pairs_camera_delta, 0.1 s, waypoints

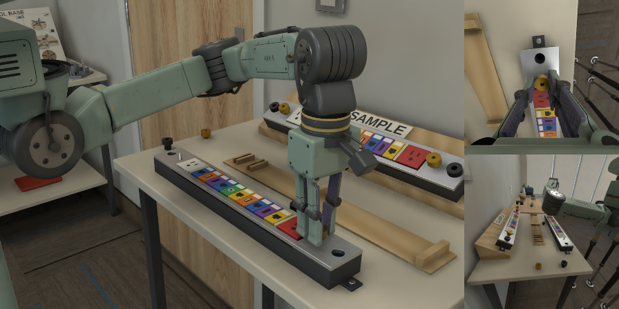R 125 101 691, 2 92 40, -85 22 -47, 22. Base. Camera 438, -2 -92 -40

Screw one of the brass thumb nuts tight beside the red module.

position x=+1 y=+0 z=+0 rotation rx=+0.0 ry=-0.6 rz=-0.2 grip=+10 | base forward=+0 left=+0 turn_left=+0.0
